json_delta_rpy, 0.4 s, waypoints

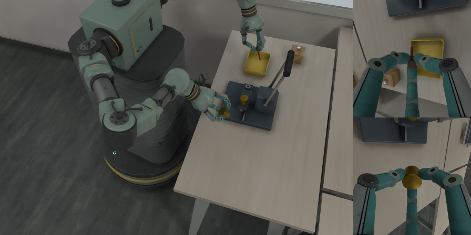R 491 -95 145, 60 34 -73, 80 -34 50, 24, tips 0 -20 146, 17 10 146, -18 10 146. L 481 263 156, 40 -13 -91, -78 -56 -26, 9, tips 0 12 146, 11 -6 146, -11 -6 146. Base. Camera 747 -793 1163, -32 48 -82, 87 49 -5

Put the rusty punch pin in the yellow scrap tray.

{"right": {"position": {"x": -0.1, "y": 0.4, "z": 0.1}, "grip": 0.07, "thumb": {"thumb_x": 0.0, "thumb_y": 21.8, "thumb_z": -11.8}, "index": {"index_x": -27.7, "index_y": -15.9, "index_z": -19.7}, "middle": {"middle_x": 28.0, "middle_y": -15.9, "middle_z": -18.9}}, "left": {"position": {"x": -12.3, "y": 54.7, "z": -45.3}, "rotation": {"roll": -7.3, "pitch": -7.7, "yaw": 7.7}, "grip": 0.00, "thumb": {"thumb_x": 0.0, "thumb_y": -9.2, "thumb_z": -4.8}, "index": {"index_x": -12.4, "index_y": 7.1, "index_z": -7.6}, "middle": {"middle_x": 11.2, "middle_y": 6.5, "middle_z": -6.6}}}
